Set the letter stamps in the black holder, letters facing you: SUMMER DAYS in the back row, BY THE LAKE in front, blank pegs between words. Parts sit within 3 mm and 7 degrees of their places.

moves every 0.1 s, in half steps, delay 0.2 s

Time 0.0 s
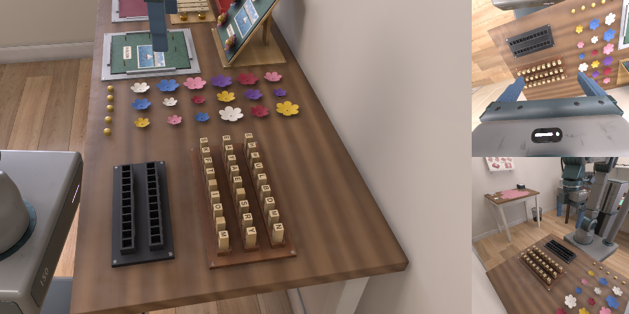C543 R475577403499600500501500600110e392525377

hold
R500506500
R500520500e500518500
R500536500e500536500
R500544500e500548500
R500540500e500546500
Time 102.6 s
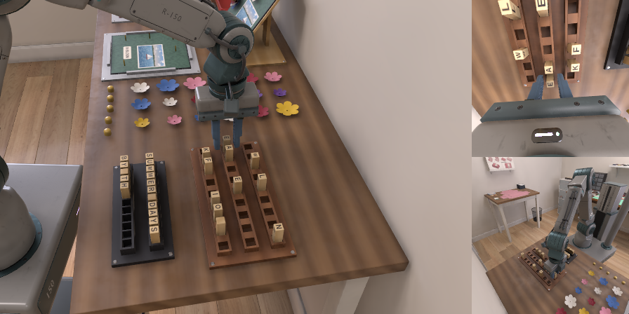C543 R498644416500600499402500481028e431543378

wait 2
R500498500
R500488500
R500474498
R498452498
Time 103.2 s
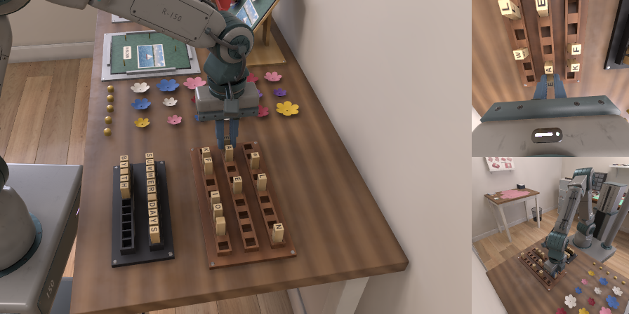C543 R498644416500600499402500481013e430543378

R495438495
R481438484
R466450469
R445466450
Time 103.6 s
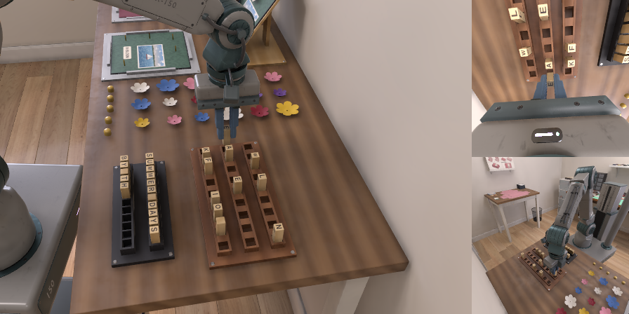C543 R497633414500600499402500481013e424541377

R431480439
R424490432
R424496432
R424500432
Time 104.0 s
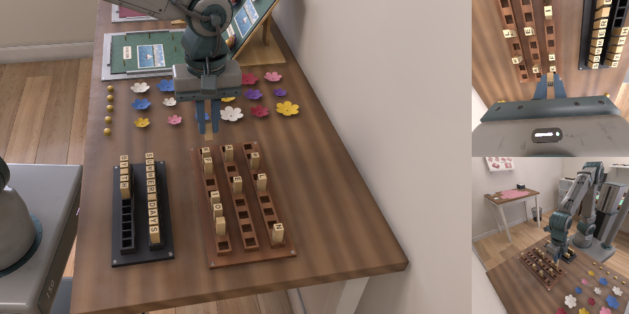C543 R486628405501600500402501481013e406536376

R424500432
R424498432
R426500432
R429504437
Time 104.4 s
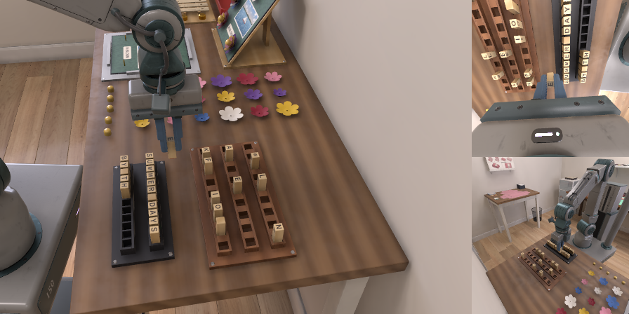C543 R470628391501600500402501481013e387535379

R438510445
R459522463
R480536480
R493544493
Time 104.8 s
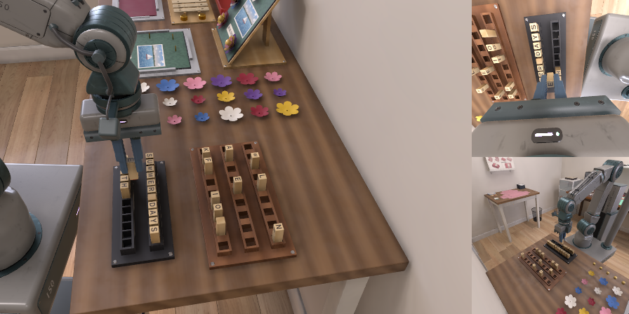C543 R457629379501600500402501481013e375537381

R498546498
R500540500
R502534500
R500526500
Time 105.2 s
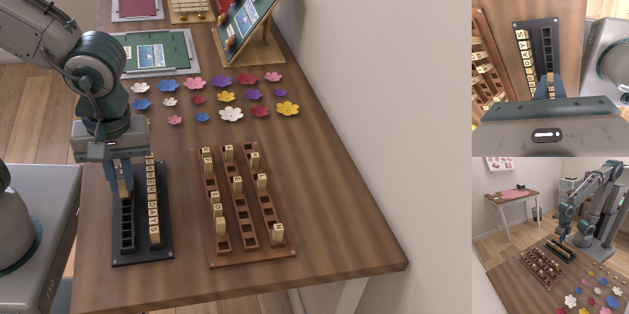C543 R455638378500600500402500481013e379536380

R500522500
R500518500
R500514500
hold
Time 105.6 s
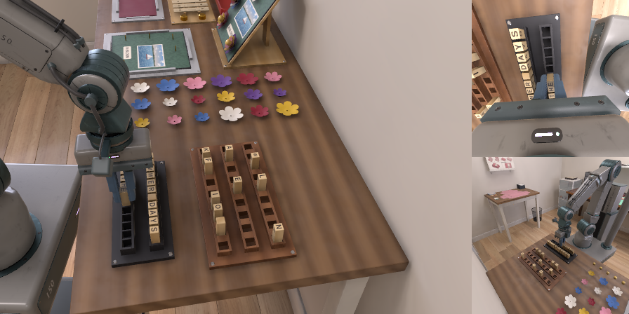C543 R455643378500600500402500481013e382536379

hold
R500502500
hold
hold
R500502500500500500515
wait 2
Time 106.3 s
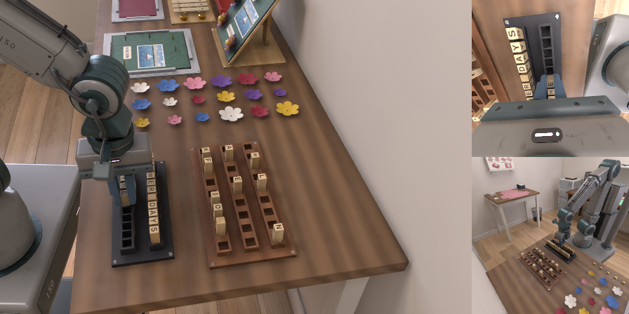C543 R455644378500600499402500481013e382536379

hold
R500488500
R500470500
R509452498
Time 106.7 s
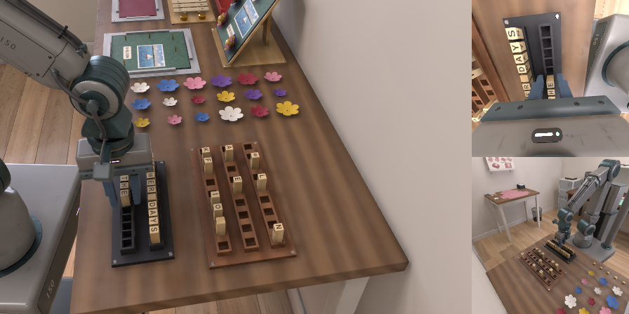C543 R455645378500600499402500481028e382536379

R520446492
R546454485
R572470476
R594486470
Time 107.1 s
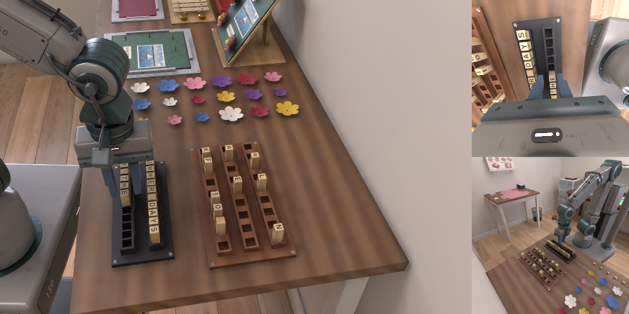C543 R458635377500600499402500481028e380536379

R599496467
R600500467
R600500467
R594504468
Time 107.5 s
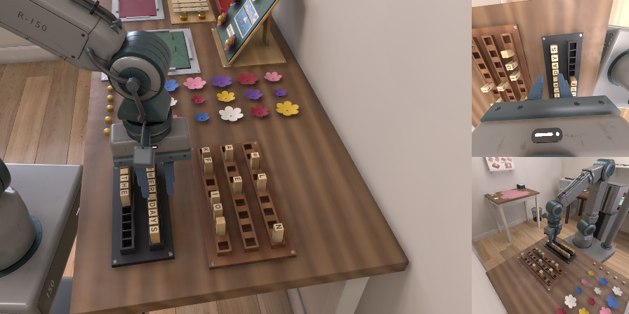C543 R478632370500600500402500481028e399535374

R581508474
R559520481
R533534490
R513544495
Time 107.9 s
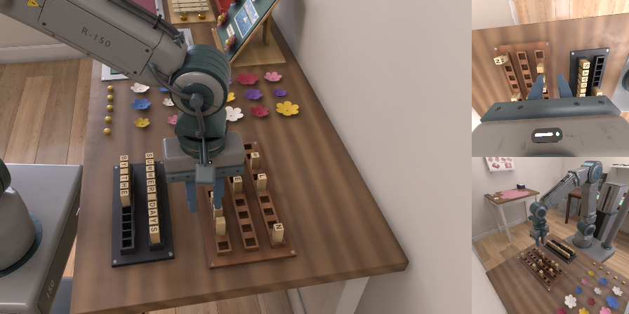C543 R494634365500600500402500481028e415538370

R504546499
R502536500
R500524500
R498510500
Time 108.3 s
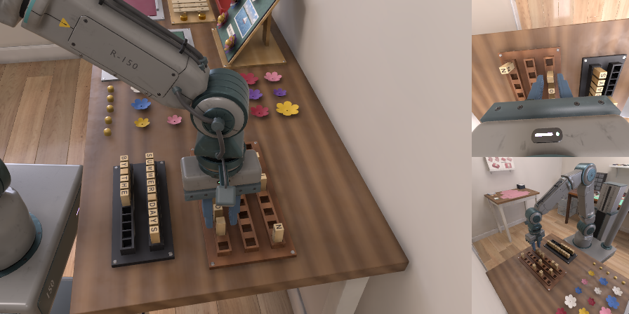C543 R497643364500600500402500481028e421540368

hold
R500500500
hold
hold
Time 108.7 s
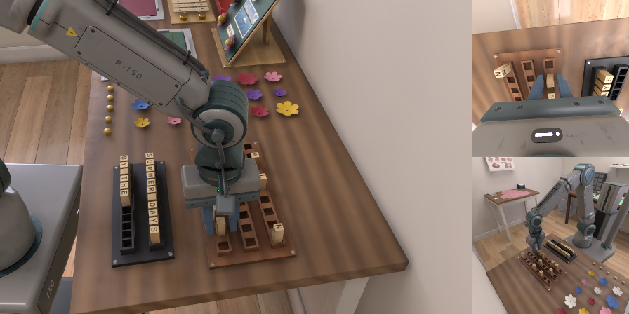C543 R497644364500600499402500481028e421540368

R500500500500500500472
hold
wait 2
R500492500
R500480500
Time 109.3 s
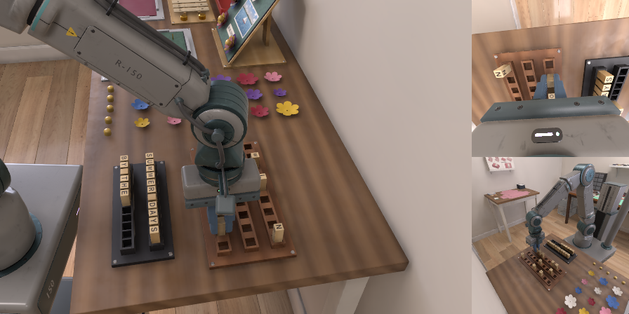C543 R497644364500600499402500481013e421540368

R498462500
R496446499
R483438503
R462442509
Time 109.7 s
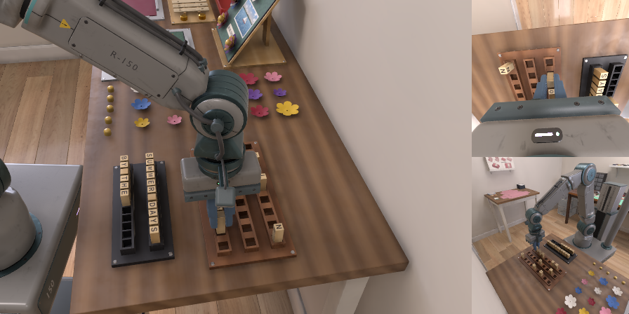C543 R496638364500600499402500481013e418539369

R431458517
R406474522
R391486527
R386494528
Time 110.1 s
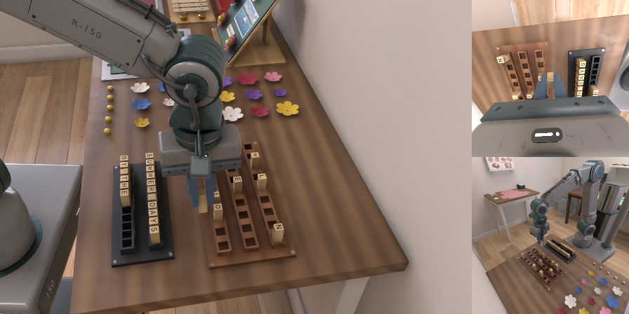C543 R481628367501600499402501481013e403536373

R391500527e393502533
R400506523e401508533
R421518517
R453530511
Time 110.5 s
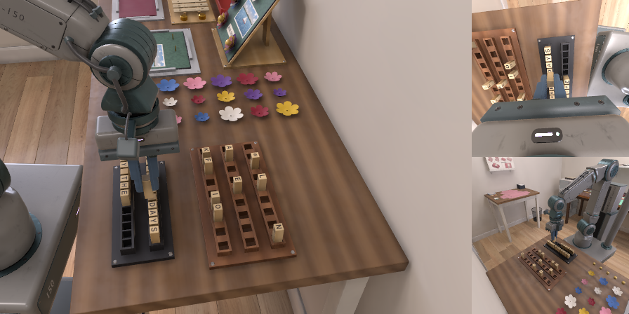C543 R462628372501600499402501482013e381536380

R481540504
R496546501
R500544500
R500538500
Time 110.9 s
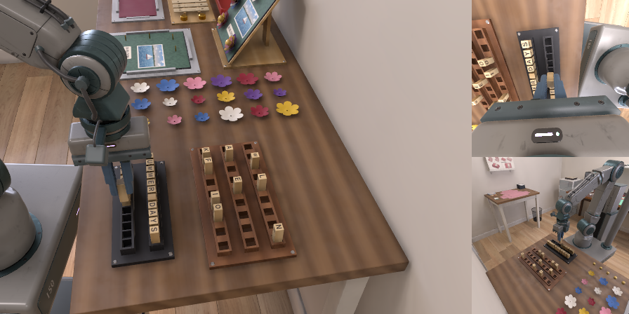C543 R456637374500600500402500481013e378536381

R500530500
R500526500
R500520500
R500516500
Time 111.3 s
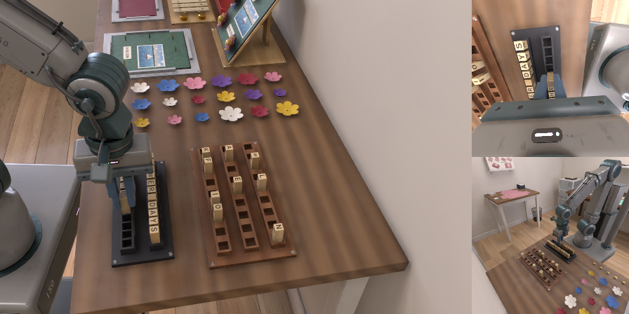C543 R456642374500600500402500481013e382536379

R500510500
hold
hold
R500502498500500500515
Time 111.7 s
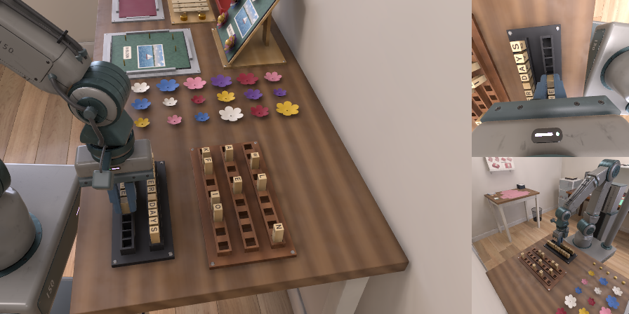C543 R456644374500600499402500481013e384535379

hold
hold
hold
R500496500
R500480500
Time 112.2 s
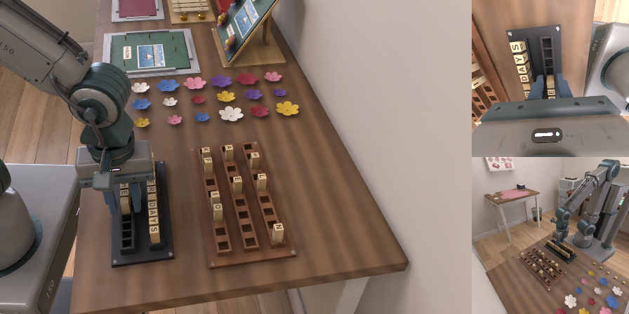C543 R456645373500600499402500481028e384536379

R504460501
R515448505
R534448511
R567462520
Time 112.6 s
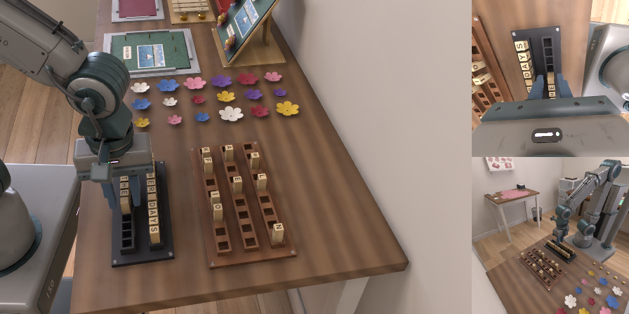C543 R457638374500600499402500481028e380536380

R595478525
R610492530
R612498531
R614500533
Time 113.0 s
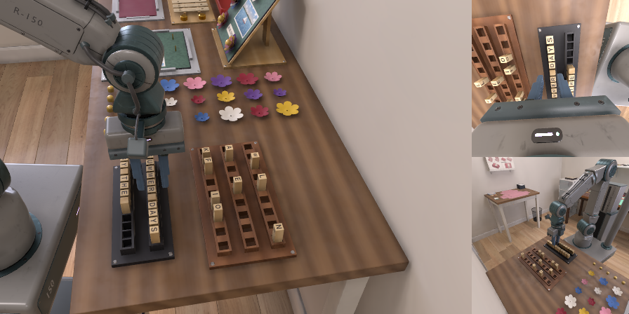C543 R474632378500600499402500481028e395535376

R614502531
R612500533
R610502530
R598506528
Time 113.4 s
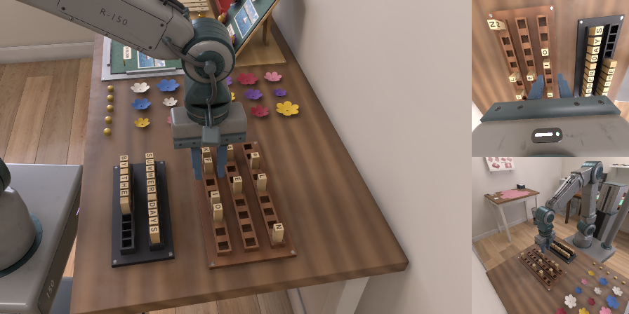C543 R497632384499600499402499481028e417539372

R581512523
R552526515
R527540508
R508546502
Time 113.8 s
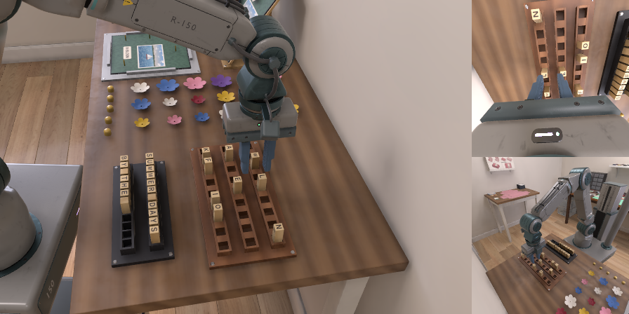C543 R514635389500600499402499481028e433545372

R502542500
R500530500
R500518500
hold
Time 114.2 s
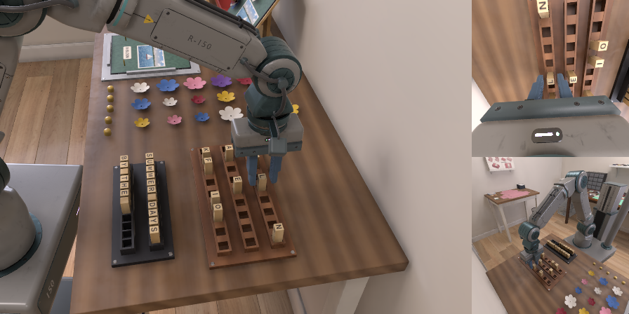C543 R515644389500600499402500481028e437547372

hold
hold
R498500500500500500472
hold
R500500500
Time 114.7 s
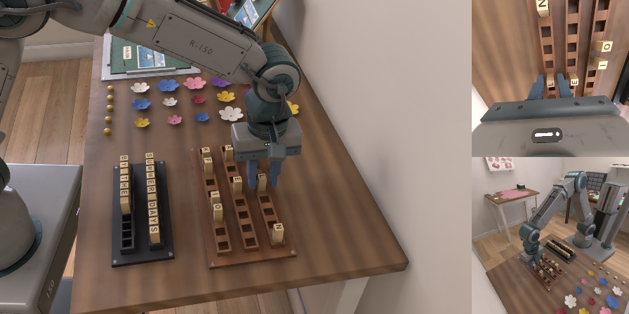C543 R515644389500600499402500481028e438547372

hold
R500498500
R500486500
R500472500
R498452498
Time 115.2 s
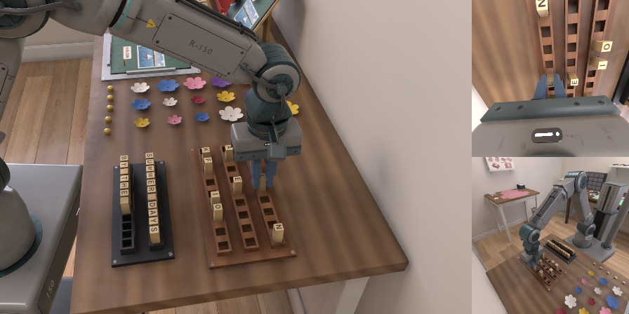C543 R515644389500600499402500481013e437547372

R493440496
R475440491
R452450484
R426466475
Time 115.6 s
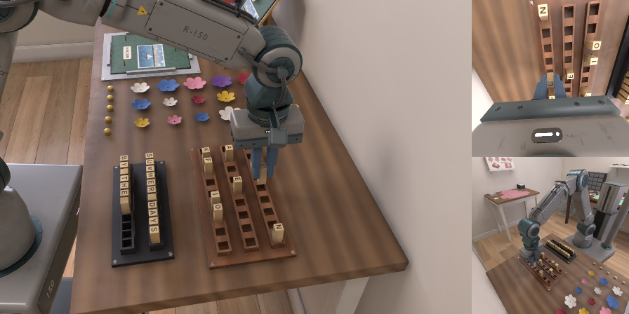C543 R514634389500600499402500481013e432544372

R407478467
R397492463
R398498461
R397500463
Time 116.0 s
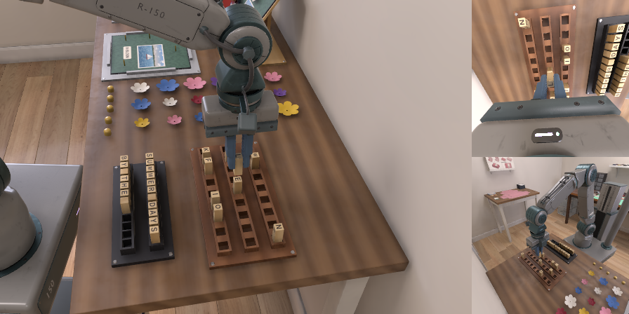C543 R498628384501600499402500481013e414538373

R397498463
R397498463
R399500463
R405506466
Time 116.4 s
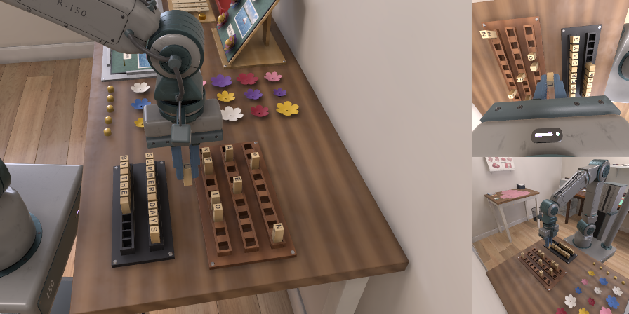C543 R477628376501600500402501481013e393535376

R416512471
R443524480e455506520
R472534488
R491544496
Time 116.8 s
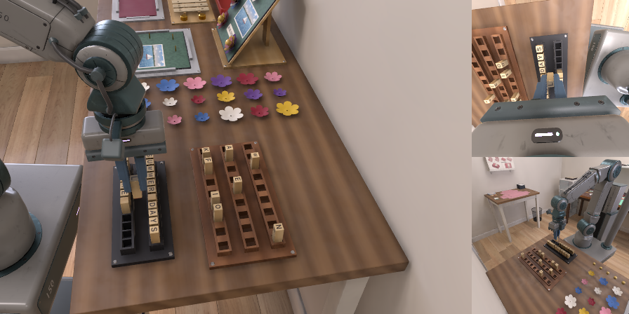C543 R459629370500600500402500481013e378536381

R498546500
R500540500
R500534500
R500526500
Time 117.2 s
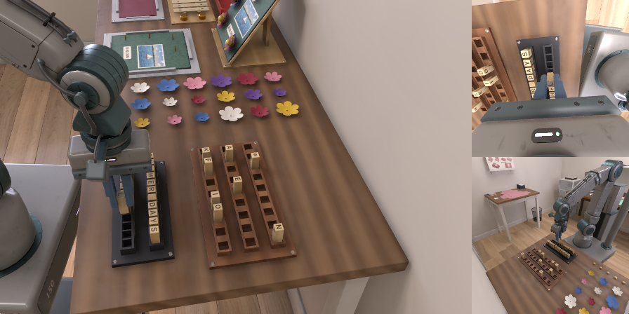C543 R457638369500600499402500481013e381536380

R500522500
R502518500
R500514500
hold
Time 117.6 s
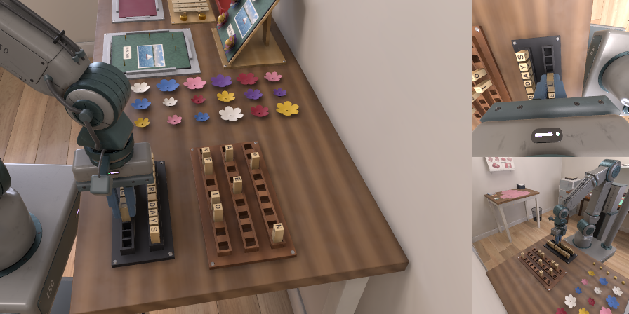C543 R457643369500600499402500481013e384535379

hold
R500504498500500500515
hold
R500502500
